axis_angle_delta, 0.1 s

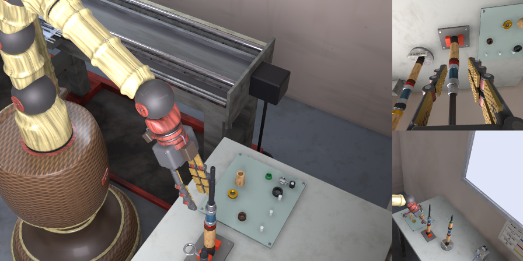R 586 -289 222, 36 -17 -92, 40 91 -1, 43. Camera 707 -914 1166, -13 65 -75, 98 20 0

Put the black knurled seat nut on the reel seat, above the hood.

position: 2.0 2.1 -1.7; rotation: 0.00 0.01 -1.00 9.0
